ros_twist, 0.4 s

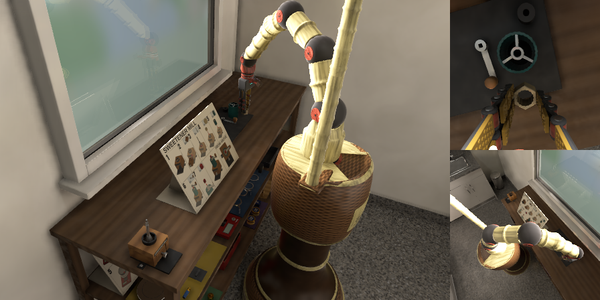R 592 -281 906, 0 0 -100, 1 -100 0, 35. Base. Camera -338 1153 1823, 48 -66 -58, -79 -61 4

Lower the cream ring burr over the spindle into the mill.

twist: {linear: {x: -0.067, y: 0.073, z: 0.043}, angular: {x: -0.01, y: 0.01, z: 0.13}}
gripper: {position: 0.025}
cmd_vel: {linear: {x: 0.000, y: 0.000}, angular: {z: 0.000}}
